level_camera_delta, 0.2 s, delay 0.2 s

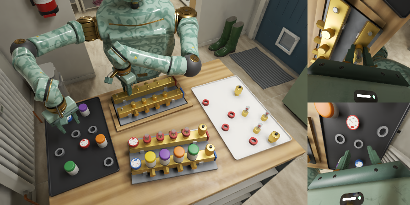R -365 684 450, 0 100 0, -70 0 -72, 52. L -150 694 639, 0 100 -1, -64 0 77, 24. Base. Camera 767, -3 78 63, 100 4 0

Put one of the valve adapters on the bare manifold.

R500500500 L499498502500546500476 B500500500
